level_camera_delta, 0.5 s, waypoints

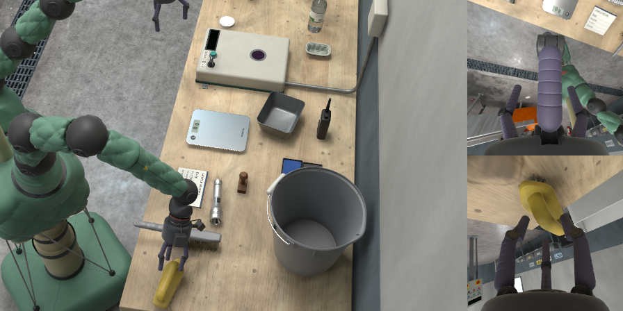R -124 1563 715, -18 83 -53, 95 0 -31, 58. L -158 1176 1357, 0 100 0, 60 0 -80, 102. Camera 1649, 4 81 58, 100 -4 0

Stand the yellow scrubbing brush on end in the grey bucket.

R496519487500500500467 L500500500500500500500
